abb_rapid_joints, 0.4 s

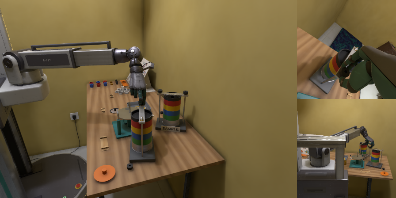R joints 39 94 193 -35 -81 71, 547 -533 1018, 0 1 -100, -32 -95 -1, 25, tips 13 28 122, 25 67 123, 6 68 123, -8 29 69, -17 30 59. Torso joints 672. Base. Camera 204 -1240 1376, 43 80 -40, 88 -47 0
MoveAbsJ [39.2,94.0,192.5,-34.6,-81.4,70.7], vmax, fine, tool0;
g_MoveTo 24.9;
Set_thumb [13.5,27.8,121.6];
Set_index [24.9,67.1,123.5];
Set_middle [6.0,68.5,122.6];
Set_ring [-8.4,28.9,69.4];
Set_little [-16.9,30.3,59.1];
Set_torso [671.8];
Set_base [0.0,0.0,0.0];

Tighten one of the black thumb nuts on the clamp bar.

MoveAbsJ [46.6,94.4,140.1,-7.3,-58.6,11.9], vmax, fine, tool0;
g_MoveTo 33.5;
Set_thumb [14.5,23.8,121.6];
Set_index [23.6,71.5,122.6];
Set_middle [6.4,73.4,122.5];
Set_ring [-8.4,31.0,75.9];
Set_little [-18.0,31.2,67.8];
Set_base [0.1,0.0,0.0];
